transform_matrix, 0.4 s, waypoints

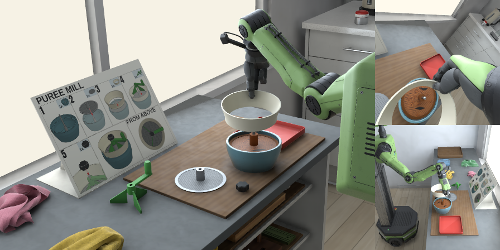R 610 -447 214, -10 20 -98, 41 -88 -22, 0, tips 15 40 124, 24 49 125, 8 51 124, -10 42 56. Base. Camera -189 808 764, 59 -70 -40, -78 -62 -5
matrix: 0.906 0.412 -0.095 0.610 0.423 -0.884 0.198 -0.447 -0.003 -0.220 -0.976 0.214; gripper: 0.000; thumb: 0.015 0.040 0.124; index: 0.024 0.049 0.125; middle: 0.008 0.051 0.124; ring: -0.010 0.042 0.056
base: 0.000 0.000 0.000

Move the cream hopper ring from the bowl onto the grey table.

matrix: 0.744 0.650 -0.152 0.615 0.668 -0.728 0.156 -0.356 -0.010 -0.218 -0.976 0.198; thumb: 0.020 0.071 0.106; index: 0.019 0.033 0.117; middle: 0.004 0.036 0.116
